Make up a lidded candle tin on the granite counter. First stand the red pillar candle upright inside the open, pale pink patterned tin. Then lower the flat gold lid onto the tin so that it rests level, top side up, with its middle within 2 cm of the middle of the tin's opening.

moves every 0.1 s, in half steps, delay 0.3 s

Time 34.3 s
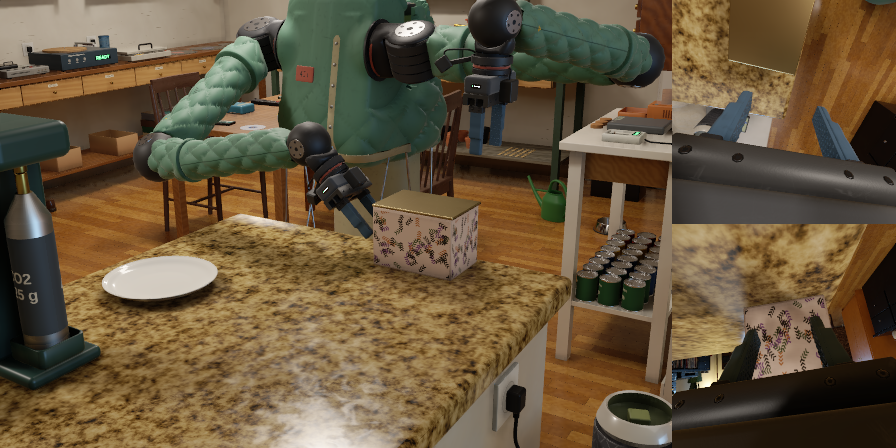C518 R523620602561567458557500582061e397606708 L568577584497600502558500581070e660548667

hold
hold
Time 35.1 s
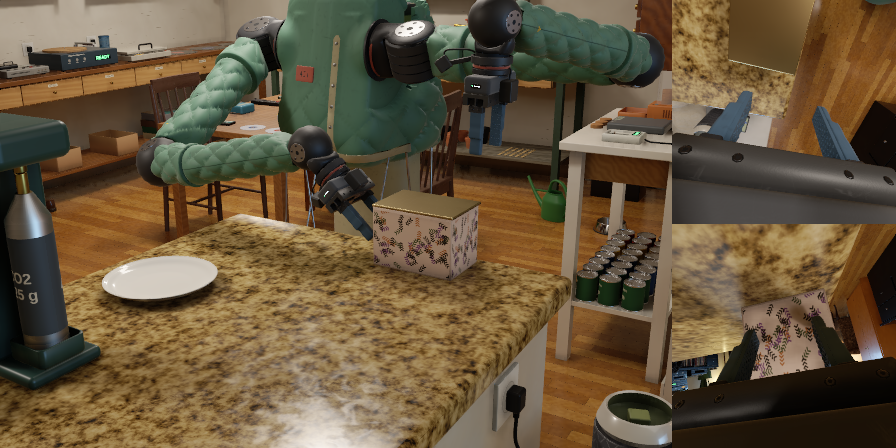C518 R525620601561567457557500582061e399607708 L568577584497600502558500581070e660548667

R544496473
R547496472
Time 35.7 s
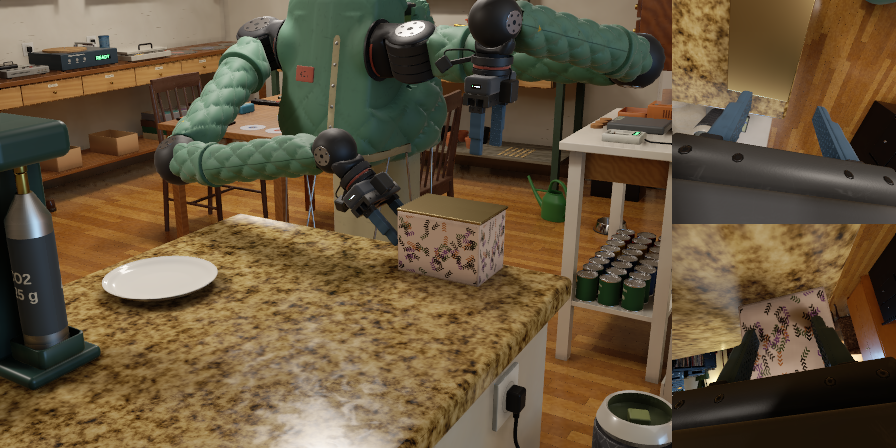C518 R538620592561567458557500582061e413604701 L568577584497600502558500581070e660548667

R544496473
R541494478
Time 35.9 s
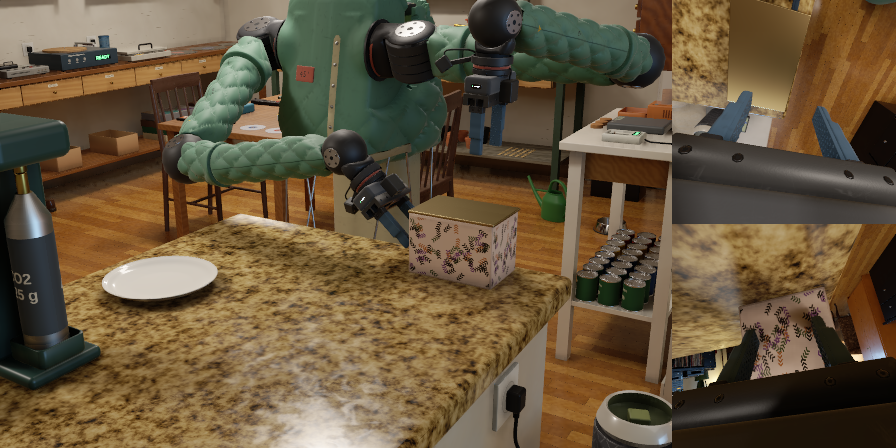C518 R543620589561567458557500582061e418603698 L568577584497600502558500581070e660548667

R532496482
R518496490
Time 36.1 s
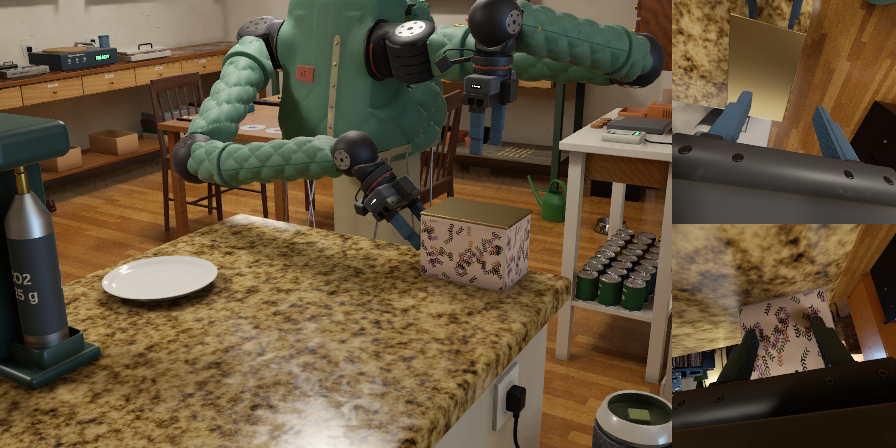C518 R548620586561567458557500582061e424602697 L568577584497600502558500581070e660548667

hold
hold
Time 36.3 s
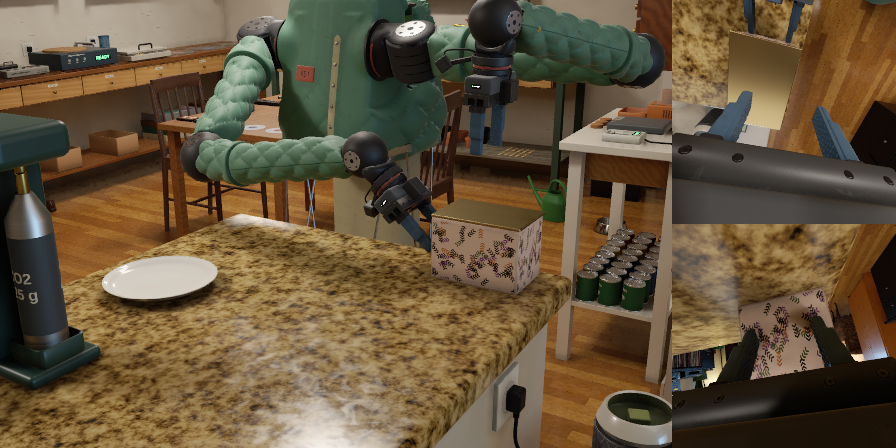C518 R551620583561567458557500582061e428601695 L568577584497600502558500581070e660548667

hold
R486488512 L506496510
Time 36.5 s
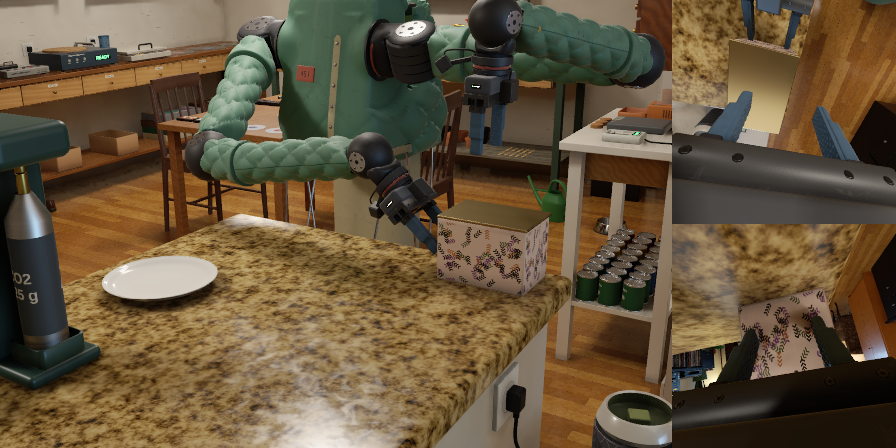C518 R552620583561567457557500582061e429601695 L568577584497600502558500581070e660548667

R471476525500500500504 L511496520
R457456537 L518496532
R454438547500500500511 L522494541
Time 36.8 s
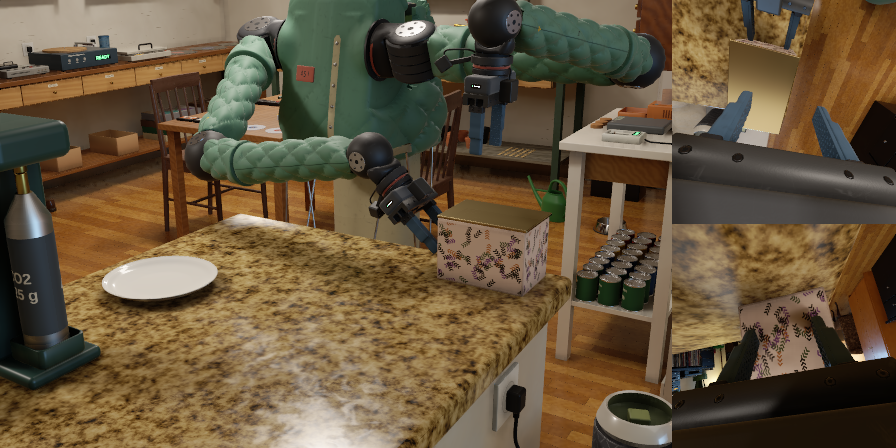C518 R552620583561567457557500582061e428601695 L569577584497600502558500581070e661548667

R451428552 L527494544
R451422555500500500505 L530496548e526488539
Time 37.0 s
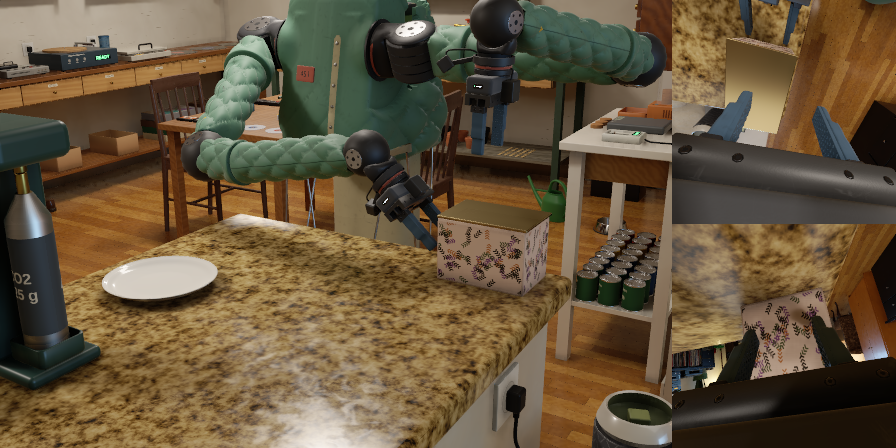C518 R547616587561567457557500582065e422600696 L570577587497600502558500581070e663547670

R453422551 L529498545
R459428546500498500503 L525496540
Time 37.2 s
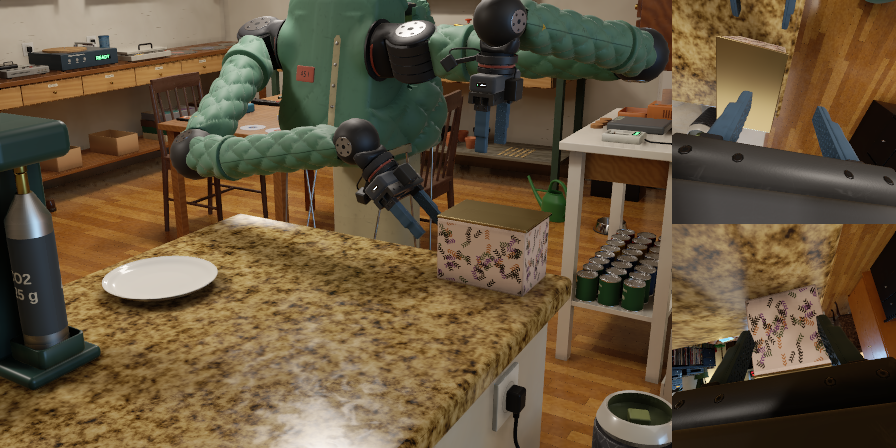C518 R544611590561567457558500582072e415598697 L572577590497600502558500581070e666544675

R467444536 L521496531
R478462526 L513496522
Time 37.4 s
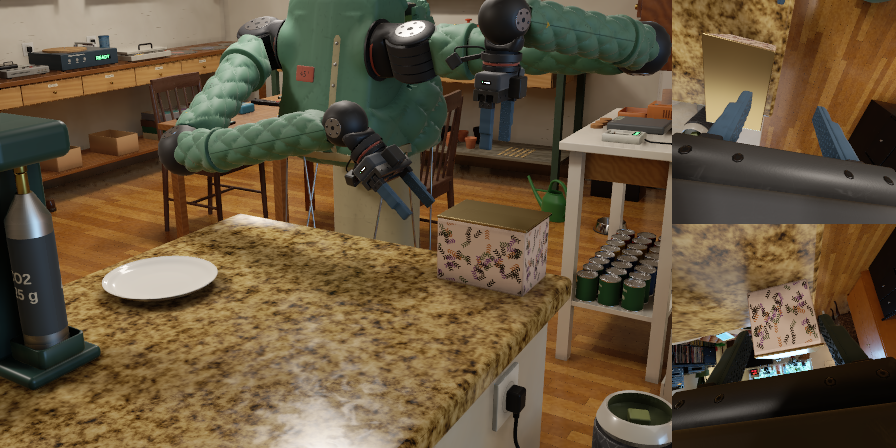C518 R538601597561567457558500582077e409596699 L576577596497600502558500581070e669543680

R489478514 L506496513
hold
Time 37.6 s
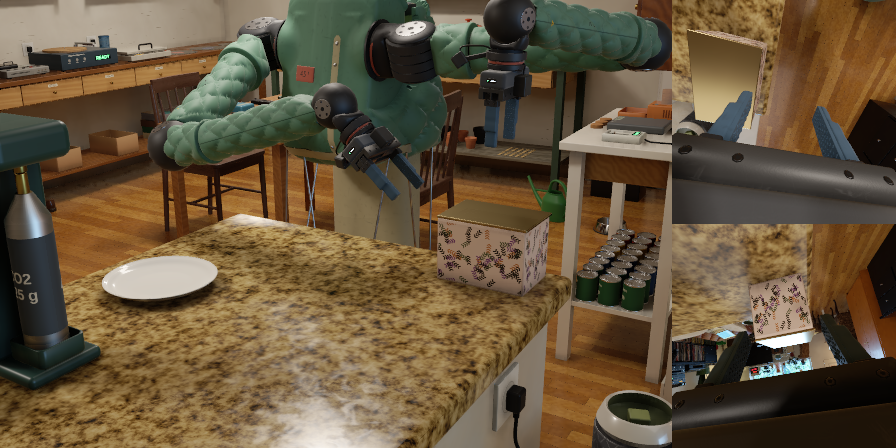C518 R535596600561566457557501582080e404593700 L578577598497600502558500581070e671541684

hold
R500498504
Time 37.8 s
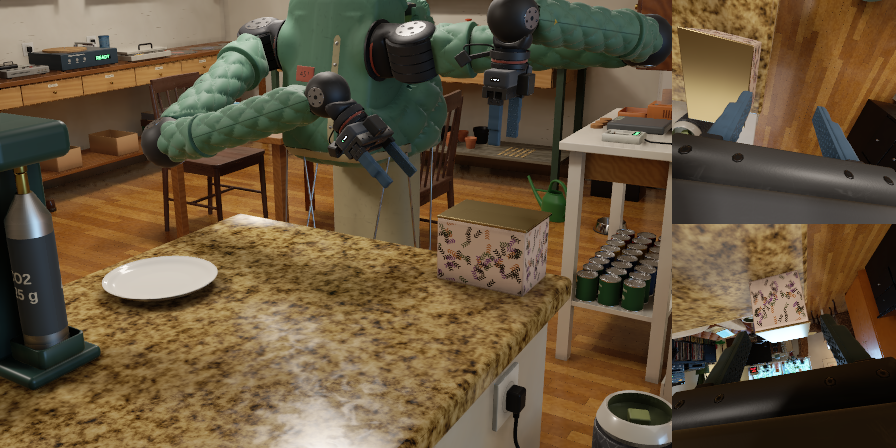C518 R532593602561566457557500582080e403593700 L579577600497600502558500581070e672540685

L498496503
hold
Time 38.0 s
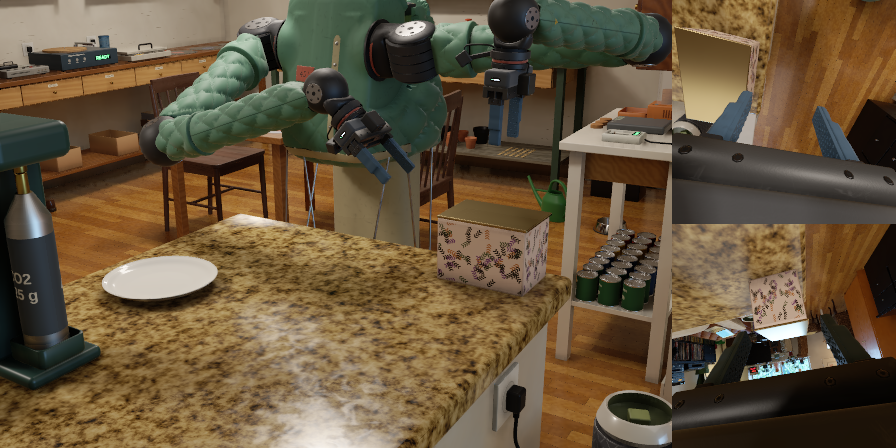C518 R532592602561567457557500582080e403592700 L580577600497600502558500581070e672540685

hold
hold
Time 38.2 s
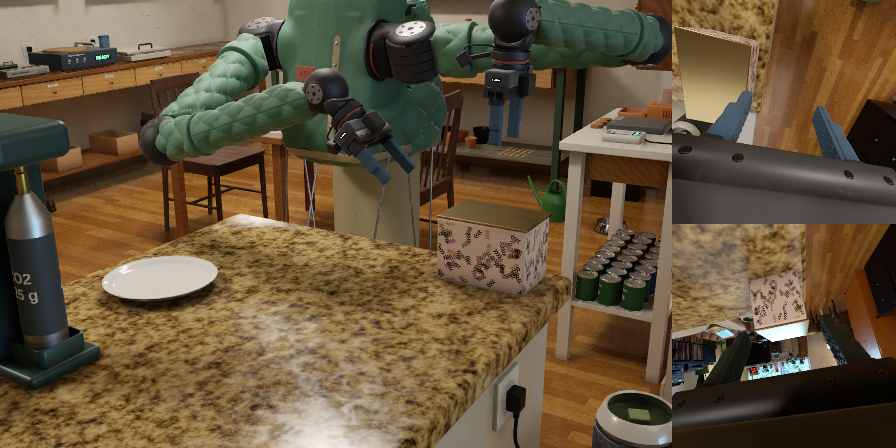C518 R533593602561567457557500582080e403593700 L580577600497600502558500581070e672540685

hold
hold
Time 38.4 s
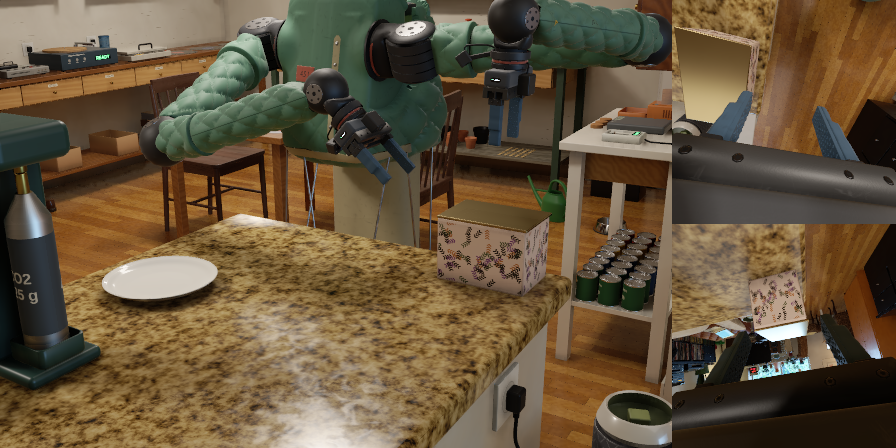C518 R532592603561567457557500582080e403593700 L579577600497600502558500581070e672540685

hold
hold
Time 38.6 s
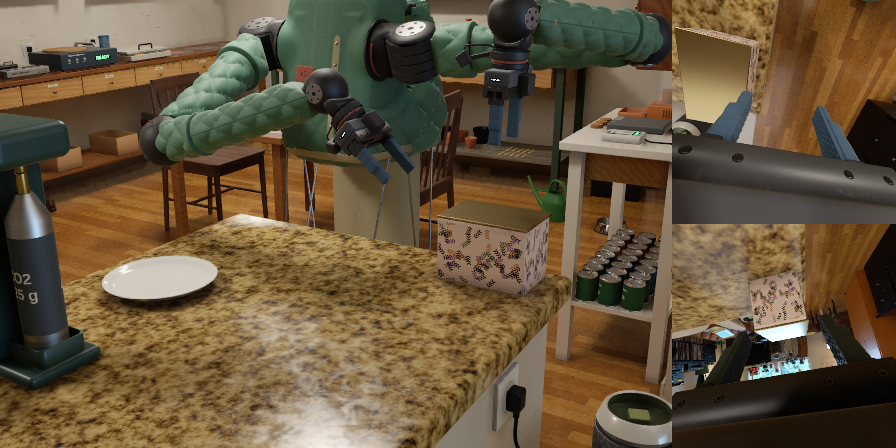C518 R532593602561567457557500582080e403593700 L579577600497600502558500581070e672540685

hold
hold
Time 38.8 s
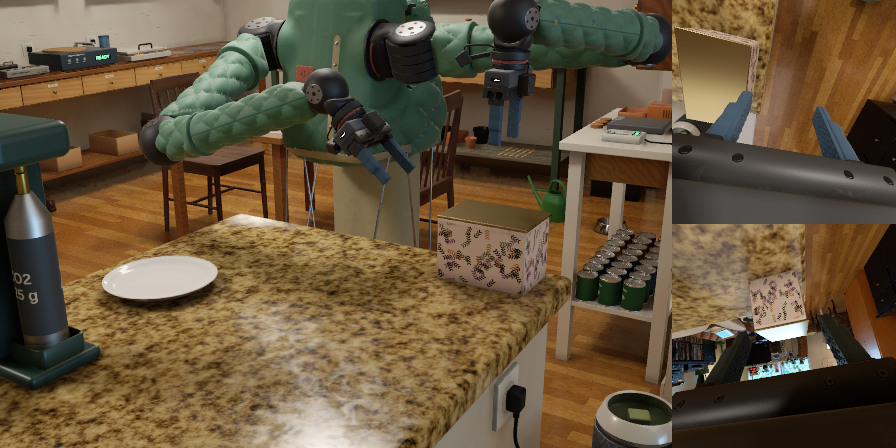C518 R533593602561567457557500582080e403593700 L580577600497600502558500581070e672540685

hold
hold
